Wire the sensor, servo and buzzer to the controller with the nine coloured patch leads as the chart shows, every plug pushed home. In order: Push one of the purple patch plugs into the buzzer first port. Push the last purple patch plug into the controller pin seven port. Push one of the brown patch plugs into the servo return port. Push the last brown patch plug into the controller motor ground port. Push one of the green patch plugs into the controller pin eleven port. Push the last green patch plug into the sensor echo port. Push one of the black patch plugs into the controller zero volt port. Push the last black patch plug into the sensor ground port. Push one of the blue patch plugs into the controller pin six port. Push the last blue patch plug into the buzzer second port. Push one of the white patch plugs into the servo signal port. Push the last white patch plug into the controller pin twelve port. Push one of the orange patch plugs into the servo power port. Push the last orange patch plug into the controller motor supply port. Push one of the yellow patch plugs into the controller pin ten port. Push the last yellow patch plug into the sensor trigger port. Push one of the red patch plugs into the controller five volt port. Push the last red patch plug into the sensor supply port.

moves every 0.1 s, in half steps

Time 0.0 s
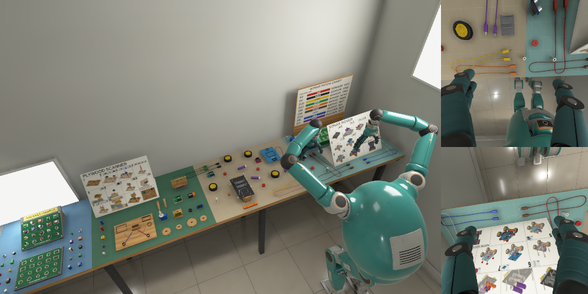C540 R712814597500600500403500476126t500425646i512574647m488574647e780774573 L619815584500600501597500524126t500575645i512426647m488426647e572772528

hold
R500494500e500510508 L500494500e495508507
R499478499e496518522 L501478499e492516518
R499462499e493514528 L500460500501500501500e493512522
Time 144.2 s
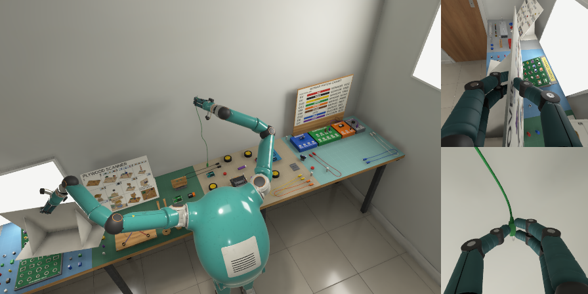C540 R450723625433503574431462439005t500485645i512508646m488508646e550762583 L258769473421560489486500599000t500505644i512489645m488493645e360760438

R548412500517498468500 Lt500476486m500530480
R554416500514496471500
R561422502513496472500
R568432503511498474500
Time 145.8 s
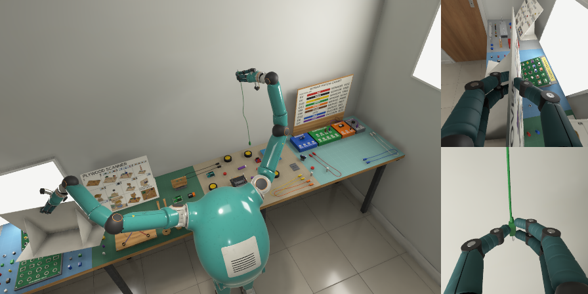C540 R517690631433520572428511431005t500485645i512508646m488508646e566749567 L258769473421560489486500599000t500505645i512490645m488494645e360760438

R551498508
R542500505
R532502506499500499500
R522500504
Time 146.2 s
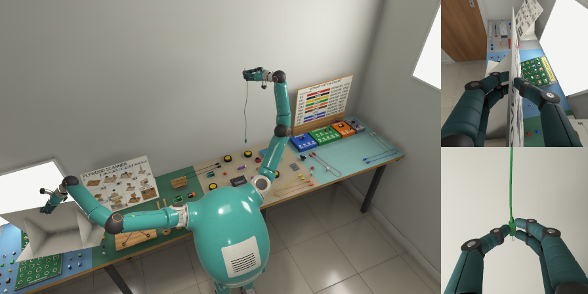C540 R526690632433520572428511431005t500485645i512508646m488508646e568748565 L258769473421560489486500599000t500505645i512490645m488494645e360760438

R513498502
hold
hold
hold
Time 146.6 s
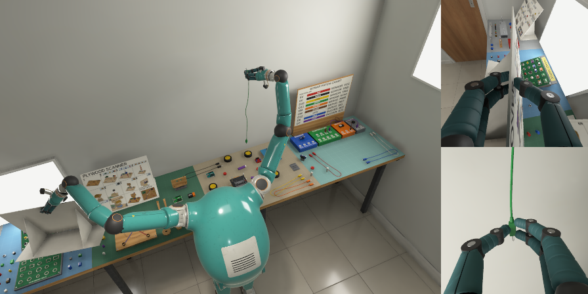C540 R528690633434520572429511431005t500485645i512508646m488508646e568748565 L258769473421560489486500599000t500505645i512490645m488494645e360760438

hold
hold
hold
hold
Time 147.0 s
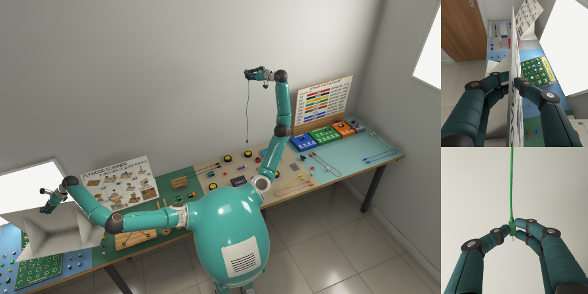C540 R528690633434520572428511431005t500485645i512508646m488508646e568748565 L258769473421560489486500599000t500505645i512490645m488494645e360760438

hold
hold
hold
hold
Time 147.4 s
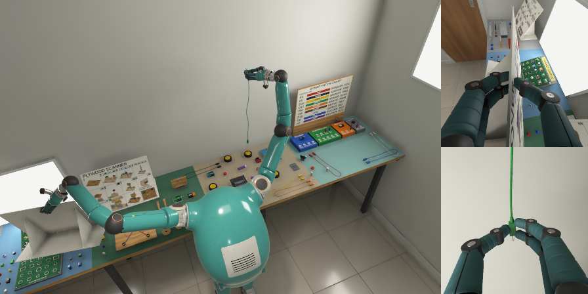C540 R528690633434520572428511431005t500485645i512508646m488508646e568748565 L258769473421560489486500599000t500505645i512490645m488494645e360760438

hold
hold
hold
hold
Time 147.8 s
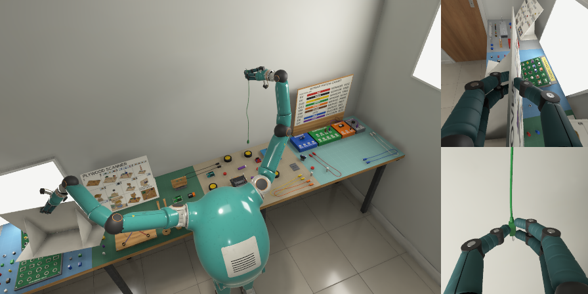C540 R528690633434520572428511431005t500485645i512508646m488508646e568748565 L258769473421560489486500599000t500505645i512490645m488494645e360760438

hold
hold
hold
hold
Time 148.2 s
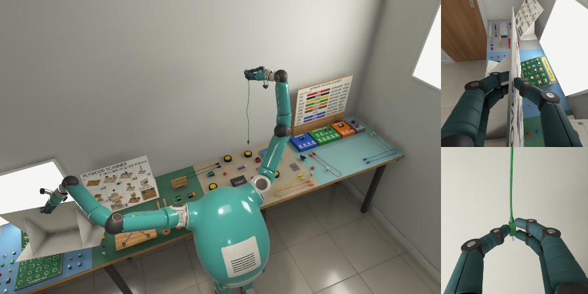C540 R528690633434520572428511431005t500485645i512508646m488508646e568748565 L258769473421560489486500599000t500505645i512490645m488494645e360760438

hold
hold
hold
hold
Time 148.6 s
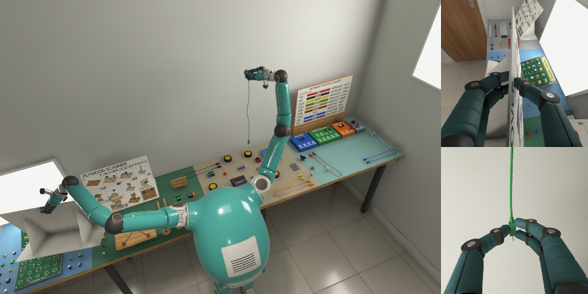C540 R528690633434520572428511431005t500485645i512508646m488508646e568748565 L258769473421560489486500599000t500505645i512490645m488494645e360760438

hold
Lt500475484i500521489m500529480
hold
hold
hold
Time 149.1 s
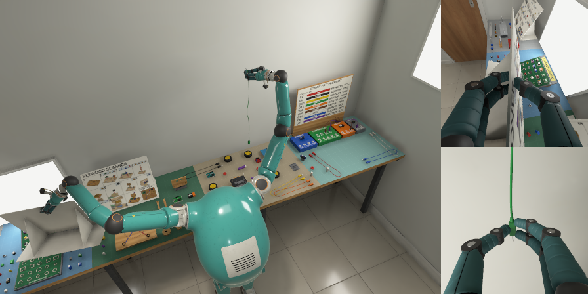C540 R528690633434520572428511431005t500485645i512508646m488508646e568748565 L258769473421560489486500599000t500505645i512489645m488494645e360760438

hold
hold
hold
hold
B500498500
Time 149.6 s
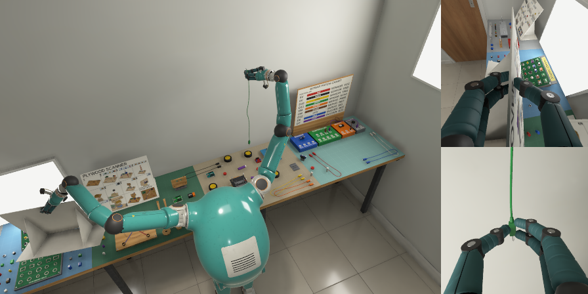C540 R528690633434520572428511431005t500485645i512508646m488508646e568748565 L258769473421560489486500599000t500505645i512489645m488494645e360760438

B499495500
B498493500
B498491500
B497490500
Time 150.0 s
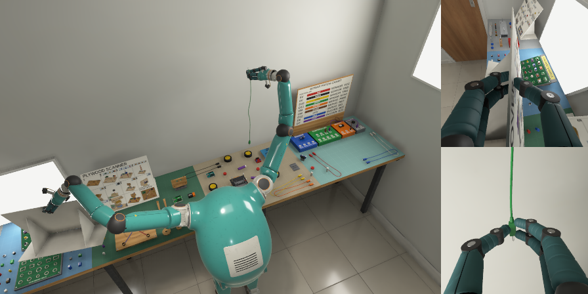C540 R531690633434520572428511431005t500485645i512508646m488508646e571748565 L261769473421560489486500599000t500505645i512489645m488494645e363760438

B497488500
B497485500
B496483500
B495481500
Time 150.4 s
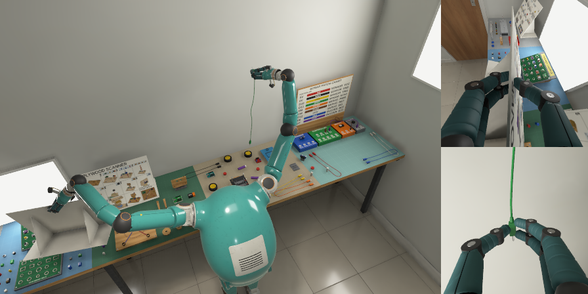C540 R538690634434521572428511431005t500485645i512508646m488508646e577748566 L268769474421560489486500599000t500505645i512489645m488494645e369760438

B495480500
B495478500
B494476500
B494474500
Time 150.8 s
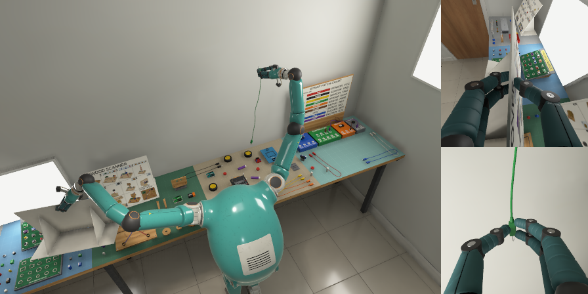C540 R546690635434521572428511431005t500485645i512508646m488508646e587748567 L277769475421561489486500599000t500505645i512489645m488494645e379760439

B493473500
B493471500
B493469500
B492468500
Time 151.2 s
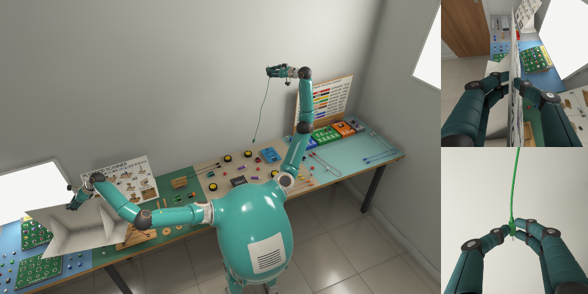C540 R561690636434521572428511431005t500485645i512508646m488508646e600748568 L291769476421561489486500599000t500505645i512489645m488494645e392760441

B492467500
B492466500
B491465500
B491464500
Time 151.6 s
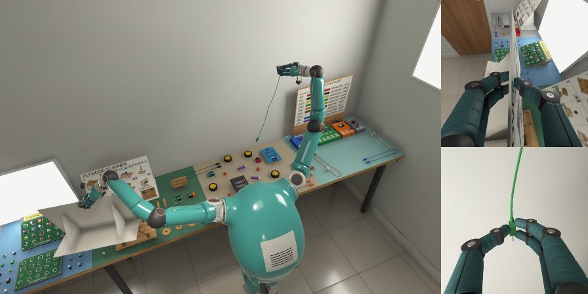C540 R577690637434521572428511431005t500485645i512508646m488508646e615748569 L307769478421560489486500599000t500505645i512489645m488494645e407760442

B491463500
B491461500
B491461500
B491461500
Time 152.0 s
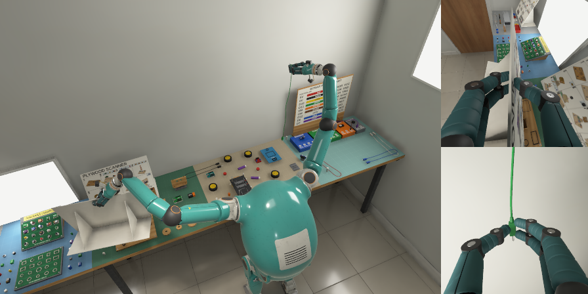C540 R594690639434520572428511431005t500485645i512508646m488508646e632748571 L324769479421560489486500599000t500505645i512489645m488494645e424760443

B490460500
B490459500
B490460500
B490460500
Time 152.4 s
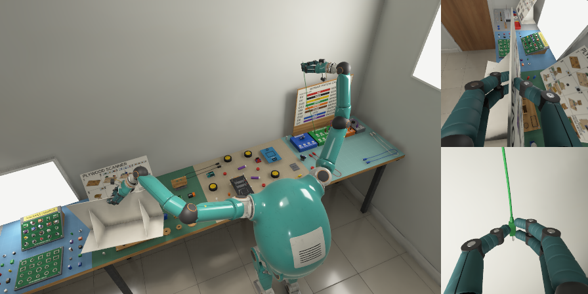C540 R612690640434520572428511431005t500485645i512508646m488508646e650748572 L342769481421560489486500599000t500505645i512489645m488494645e442760445

B490459500
B491460500
B490460500
B490460500
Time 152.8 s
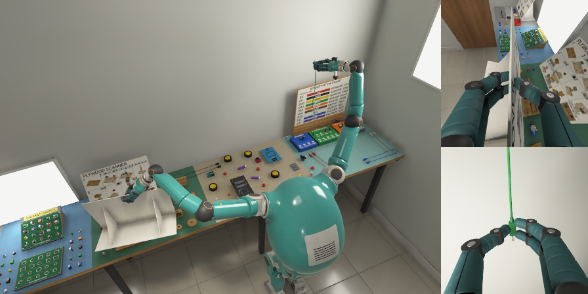C540 R628690642434521572428511431005t500485645i512508646m488508646e668748574 L358769482421560489486500599000t500505645i512489645m488494645e460760446

B490460500
B491461500
B491462500
B491462500
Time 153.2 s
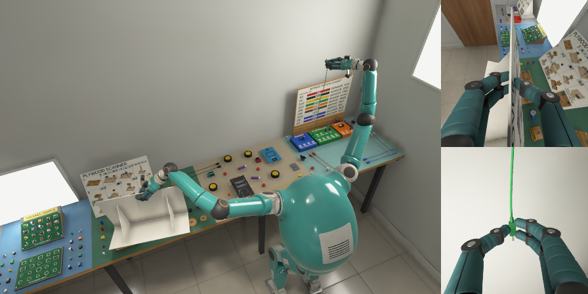C540 R646690643434520572428511431005t500485645i512508646m488508646e686748576 L376769484421560489486500599000t500505645i512489645m488494645e478760448

B491463500
B491464500
B492466500
B492467500
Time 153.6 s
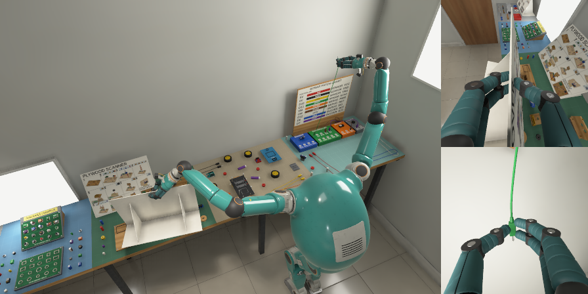C540 R662690645434520572428511431005t500485645i512508646m488508646e702748577 L392769485421560489486500599000t500505645i512489645m488494645e494760450

B492468500
B493469500
B493470500
B493472500
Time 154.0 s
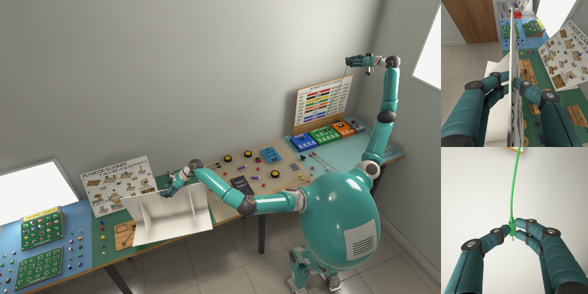C540 R676690646434520572428511431005t500485645i512508646m488508646e716748578 L406769486421560489486500599000t500505645i512489645m488494645e508760451

B493473500
B494475500
B495477500
B495479500
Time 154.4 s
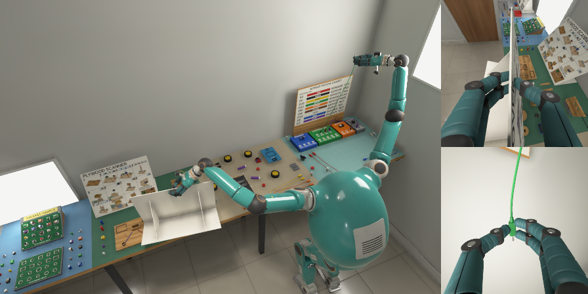C540 R688690647434520572428511431005t500485645i512508646m488508646e727748579 L418769488421560489486500599000t500505645i512489645m488494645e519760452

B495481500
B496482500
B496484500
B497487500
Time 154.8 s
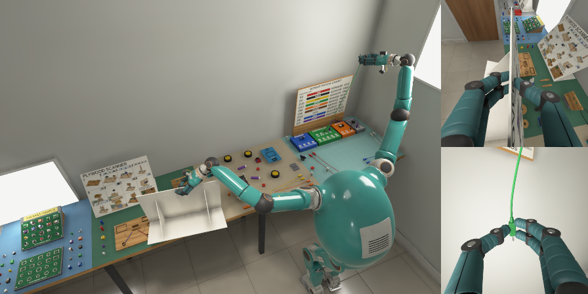C540 R696690648434520572428511431005t500485645i512508646m488508646e735748580 L426769488421560489486500599000t500505645i512489645m488494645e527760452

B497489500
R497500500 B498491500
B498493500
B499495500
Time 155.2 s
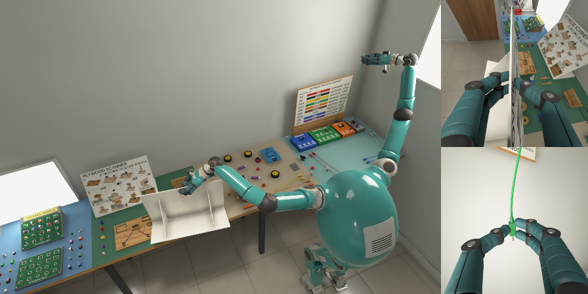C540 R700690648434520572428511431005t500485645i512508646m488508646e740748580 L430769488421560489486500599000t500505645i512489645m488494645e531760453

B499497500
hold
hold
hold
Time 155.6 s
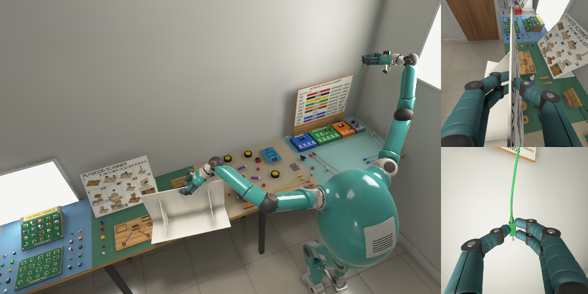C540 R700690648434520572428511431005t500485645i512508646m488508646e740748580 L430769488421560489486500599000t500505645i512489645m488494645e532760453

hold
hold
hold
hold
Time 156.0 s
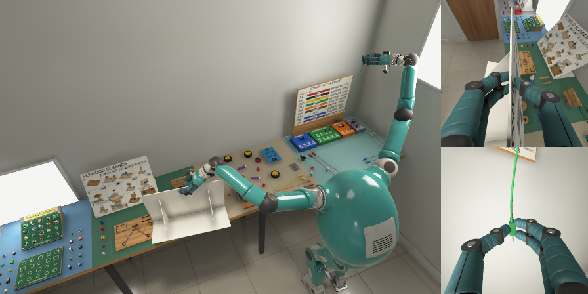C540 R700690648434520572428511431005t500485645i512508646m488508646e740748580 L430769488421560489486500599000t500505645i512489645m488494645e532760453

hold
R501524501
R501550501
R504576502
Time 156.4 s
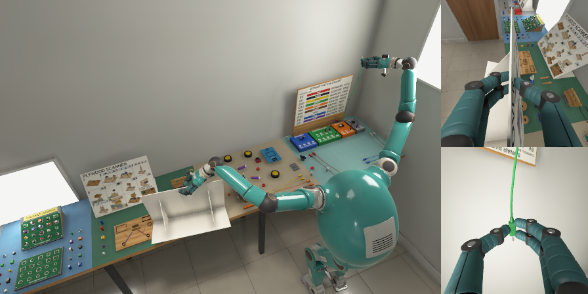C540 R700697648434520572428511431005t500485645i512508646m488508646e745753581 L430769488421561489486500599000t500505645i512489645m488494645e532760453

R503596500t500531482i500475486m500474485
R501612499
R502622496e592562435
R509622489e590538405
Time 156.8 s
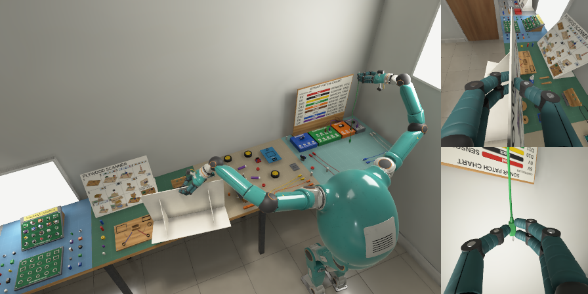C540 R700722648434520573428511432005t500485645i512507646m488508646e763769573 L430769489421561489486500599000t500505645i512489645m488494645e532760453

R518620481497498500500e576518388
R528614469489500497500
R540608458481500493500
R546602450472502487500
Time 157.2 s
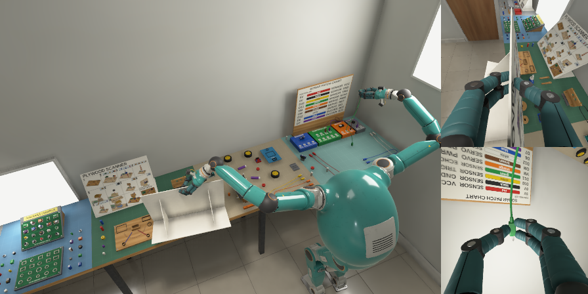C540 R707746640436529571428507431005t500485645i512507646m488508646e777771549 L430769488421560489486500599000t500505645i512489645m488494645e532760453

R549598447463504483500
R549598447454506479500
R546598450449510476500
R535602455442514472500
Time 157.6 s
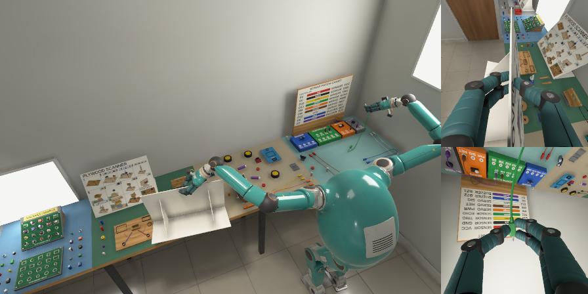C540 R717768628447561559423495436005t500485645i512507646m488508646e779770537 L430769488421560489486500599000t500505645i512489645m488494645e532760453

R520606463439516469500
R494610476439518466500
R471612489440520463500
R453612508445522463500
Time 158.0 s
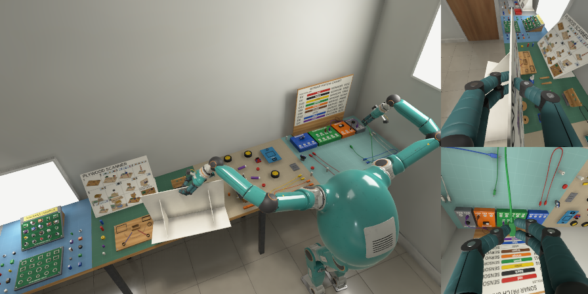C540 R715793623473592529413490451005t500485645i512507646m488508646e775768550 L430769488421560489486500599000t500505645i512489645m488494645e532760453

R444608524452520465500
R437604535462518470500e427572655
R436602542470516473500
R440596547478512479500
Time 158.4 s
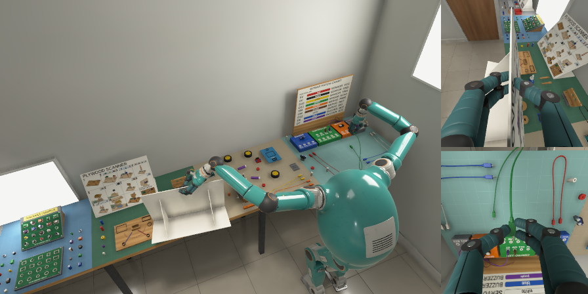C540 R704813630494600507407497464005t500485645i512507646m488508646e761783582 L430769489421560489486500599000t500505645i512489645m488494645e532760453

R444600548485508487500
R452602551493504493500
R462606553
R474610548500500500500
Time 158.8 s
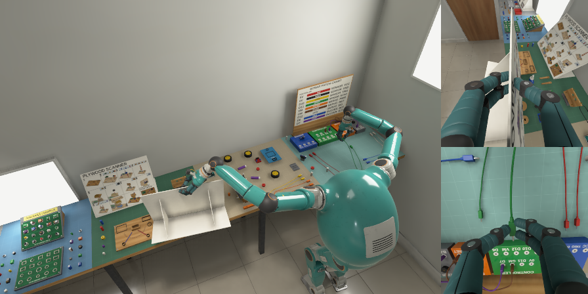C540 R693838642501600499405501468005t500485645i512507646m488508646e748794595 L430769488421560489486500599000t500505645i512489645m488494645e532760453

R485612540
R493602525e491538505
R497588511e503530497
R500564503
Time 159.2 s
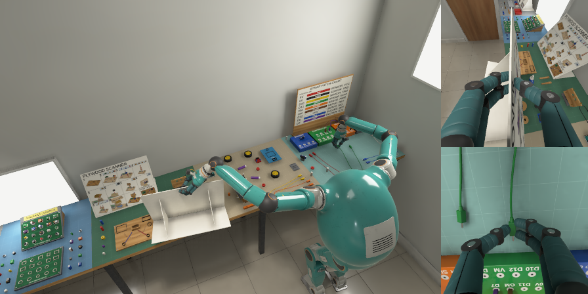C540 R691857646501600499405501468005t500485645i512507646m488508646e745803597 L430769489421560489486500599000t500505645i512489645m488494645e532760453

R501546499
R500522500
R500508500
hold
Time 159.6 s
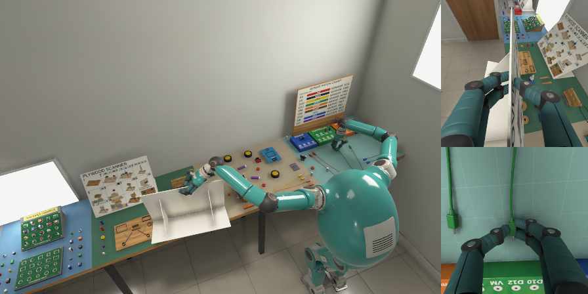C540 R691864646501600499405501468005t500485645i512507646m488508646e745806597 L430769488421560489486500599000t500505645i512489645m488494645e532760453

hold
R500486506
R497476511
R490486522
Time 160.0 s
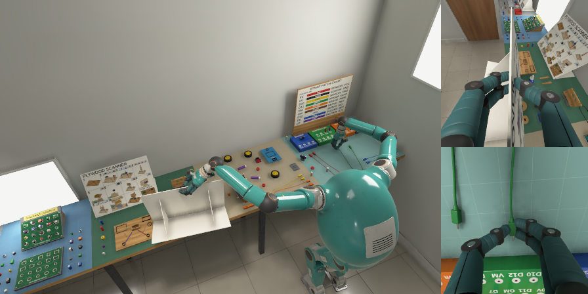C540 R691861648501600499405501468005t500485645i512507646m488508646e745805597 L430769488421560489486500599000t500505645i512489645m488494645e532760453

R489502529
R493514522
R497516511
R500512503
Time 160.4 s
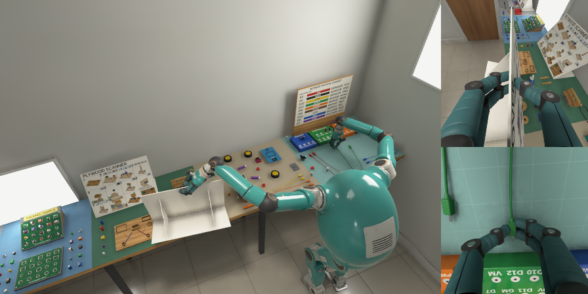C540 R689863652501600499405501468005t500485645i512507646m488508646e741807599 L430769488421560489486500599000t500505645i512489645m488494645e532760453

hold
hold
hold
Rt500517493i500487494m500486494
